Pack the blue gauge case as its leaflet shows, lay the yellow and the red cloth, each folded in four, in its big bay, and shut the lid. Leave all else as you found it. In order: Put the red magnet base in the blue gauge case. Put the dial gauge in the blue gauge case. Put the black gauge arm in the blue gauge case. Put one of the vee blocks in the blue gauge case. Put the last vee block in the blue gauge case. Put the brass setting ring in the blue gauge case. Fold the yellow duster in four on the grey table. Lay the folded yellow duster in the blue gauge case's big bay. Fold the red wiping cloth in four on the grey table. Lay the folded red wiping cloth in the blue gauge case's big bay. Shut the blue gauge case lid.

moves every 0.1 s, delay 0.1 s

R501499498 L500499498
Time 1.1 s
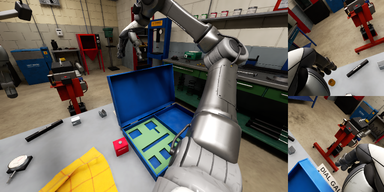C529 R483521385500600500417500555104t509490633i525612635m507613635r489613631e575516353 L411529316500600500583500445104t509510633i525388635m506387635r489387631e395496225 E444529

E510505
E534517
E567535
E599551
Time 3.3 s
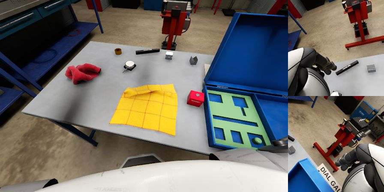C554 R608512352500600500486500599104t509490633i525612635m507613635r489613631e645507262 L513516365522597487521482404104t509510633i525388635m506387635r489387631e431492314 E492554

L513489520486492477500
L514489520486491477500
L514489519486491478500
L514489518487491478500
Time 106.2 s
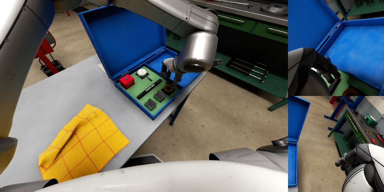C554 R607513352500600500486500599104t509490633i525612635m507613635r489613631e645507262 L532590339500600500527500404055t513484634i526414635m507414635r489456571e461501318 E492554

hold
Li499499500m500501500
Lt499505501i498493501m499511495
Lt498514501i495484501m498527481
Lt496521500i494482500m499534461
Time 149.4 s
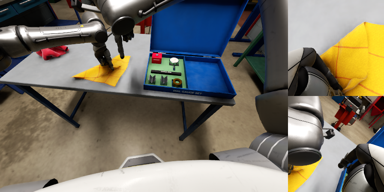C554 R480561359500600500511500599074t509490633i517612634m506547580r489543572e567500334 L453604379536586463559449438000t517458635i518444636m507451568r489453560e391538313 E492554

L491470510506500506500t505462481
L488472513508500507500t505462481
L483475517509500509500t505462480
L480477521511500511500t505461480
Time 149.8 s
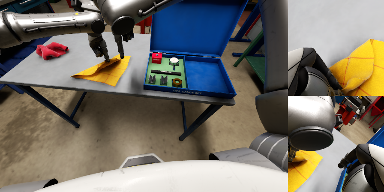C554 R480561359500600500511500599074t509490633i517612634m506547580r489543572e567500335 L448593384528591471563459434000t517458635i518444636m507451568r489453560e391530312 E492554

L478481523513500512500t505461481
L477484523513500512500t505462481
L477489523512500512500t505462480e504496502
L478497524512500511500t505461480e504501503
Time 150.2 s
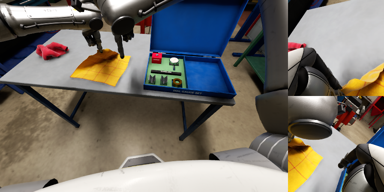C554 R480561359500600500511500599074t509490633i517612634m506547580r489543572e567500335 L437585395512598487568482429000t517458635i518444636m507451568r489453560e392526312 E492554

L477506525511500510500t505461481
L476513525510500510500t505461481
L476515525510500509500t505461480
L478516523510500509500t505461480
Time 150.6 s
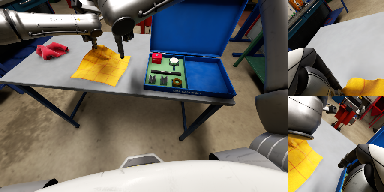C554 R480561359500600500511500599074t509490633i517612634m506547580r489543572e567500335 L426587407497600502569504428000t517459635i518444636m507451568r489453560e393528313 E492554

L479517521510501509500t505461480
L484518517509501508500t505461480
L488518512508500506500t505461480e504517504
L491519509507500506500t505461480e505515504
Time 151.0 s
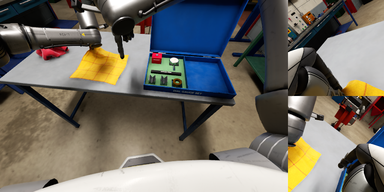C554 R480561359500600500511500599074t509490633i517612634m506547580r489543572e567500335 L417594417484598515567522429000t517459635i518444636m507451568r489453560e394536315 E492554

L492518508507500506500t505461480
L493517507505500504500t505461480
L495516505t505461480
L498512502499500498500t505461480
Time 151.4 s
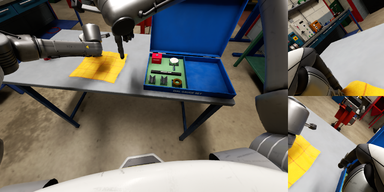C554 R480561359500600500511500599074t509490633i517612634m506547580r489543572e567500335 L412602421477594523565533432000t517459635i518444636m507451568r489453560e395542316 E492554

L501510499495500494500t505461480
L501507498491500491500t505461480
L501505498488500489500t505461480
L501503498489500490500t505461480
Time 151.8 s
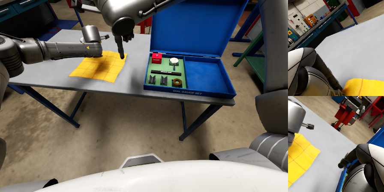C554 R480561359500600500511500599074t509490633i517612634m506547580r489543572e567500335 L412607421484597517567523430000t517458635i518444636m507451568r489453560e396544316 E492554

L501504498492500492500t505462480
L501503499495500495500t505462480
Lt505462480
Lt505462480
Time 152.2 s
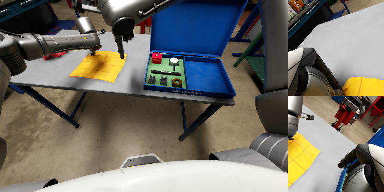C554 R480561359500600500511500599074t509490633i517612634m506547580r489543572e567500335 L412608421497600504569505428000t517458635i518444636m507451568r489453560e398543317 E492554

Lt505462480
Lt505462480
Lt505462480
Lt505462480
Lt505463481i508536479
Lt502477489i504522489m500501503r500502503
L501503499t499502498i500496498m500502508r500501505
L500503500t497518500i499480500m499500509r500502509
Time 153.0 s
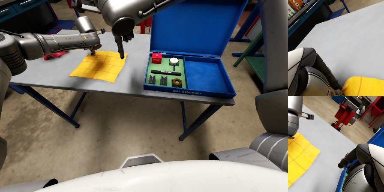C554 R480561359500600500511500599074t509490633i517612634m506547580r489543572e567500335 L413608421497600504569505428000t517458634i518443636m507452570r489454562e398543317 E492554

L499502500t496521500i498477499m499498506r500501506
L499502500499500500500t496522500i498482500m500500505r500501505
L499503500t497518500i499494500r500501503
L499503501t498513500m500501501
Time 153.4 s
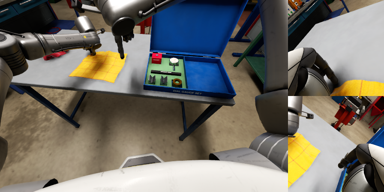C554 R480561359500600500511500599074t509490633i517612634m506547580r489543572e567500335 L412608422498600503569504428023t514476633i516420635m507452579r489456570e398544318 E492554

L499503500m500500501
L499503500t499506501i500501500
L499503500500500500500t499504501e505501502
L498503500t499502501
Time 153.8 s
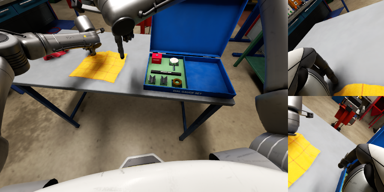C554 R480561359500600500511500599074t509490633i517612634m506547580r489543572e567500335 L411608423498600502569503428030t513483633i516421635m507453580r489457572e399544318 E492554

L498504500500500501500t500500501
L498504501t500499501
L498504501500500501500t500497501
L498505501t501494501
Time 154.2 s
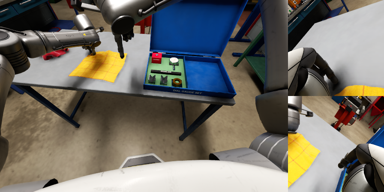C554 R480561359500600500511500599074t509490633i517612634m506547580r489543572e567500335 L411607423499600502569502428033t513486634i516421635m507453580r489457572e400543319 E492554

L498505500500500501500t501492501
L498505500t501490500
Lt502490500
L498506500t502490499
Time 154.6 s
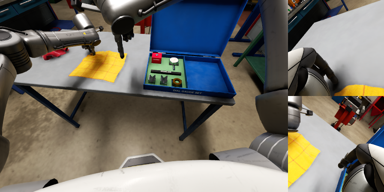C554 R480561359500600500511500599074t509490633i517612634m506547580r489543572e567500335 L410607424499600501569501428029t513482635i516421635m507453580r489457572e401543320 E492554

Lt502491499
Lt501492499
hold
hold
L500505499
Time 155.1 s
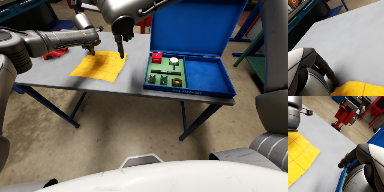C554 R480561359500600500511500599074t509490633i517612634m506547580r489543572e567500335 L410607424499600501569501428022t514474634i516421635m507453580r489457572e401543320 E492554

hold
Lt500498500
Lt500499500
hold
Lt500500501
Lt500501500
Lt500501500
hold
Lt500502500
hold
hold
Lt499503501
hold
hold
Lt499504501
hold
hold
hold
Lt499505501
hold
hold
Lt499506501
hold
hold
Lt499506501
Lt499507501
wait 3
Lt499507501
L500504498499501500500
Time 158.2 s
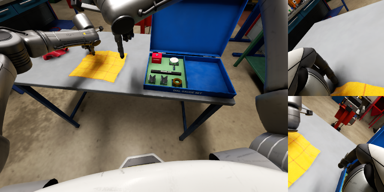C554 R480561359500600500511500599074t509490633i517612634m506547580r489543572e567500335 L410607424499600501569502428023t514476634i516421635m507453580r489457572e401543319 E492554

L500502499496501497500t499507501
L499497500493500493500
L498492501489499490500t500502500
L497488501487500488500t501496499
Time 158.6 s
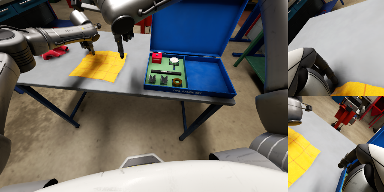C554 R480561359500600500511500599074t509490633i517612634m506547580r489543572e567500335 L409607424507600493569490428030t513483635i516421635m507453580r489457572e404543320 E492554

L499489499488500489500t501495499
Re500502502 L502494496493500493500t501496499e560506516
L505499493e518499504
Re499500501 L503501491500500501500e483495496
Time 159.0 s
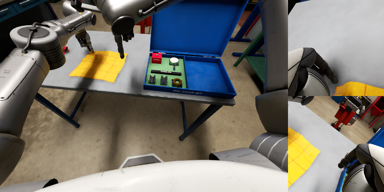C554 R480561359500600500511500599074t509490633i517612634m506547580r489543572e567500334 L410604424521595478566470431025t514478634i516421635m507453580r489457572e424545327 E492554

L501505490
L502506491500500500500
L504503493
L504505493
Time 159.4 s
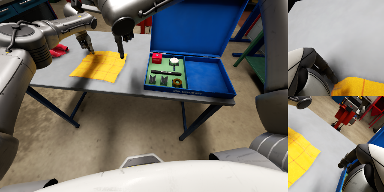C554 R480561359500600500511500599074t509490633i517612634m506547580r489543572e567500334 L411606422520596479566471431024t514477634i516421635m507453580r489457572e416542325 E492554

L503506494
L502507496
L501507497
L501507500i500499501
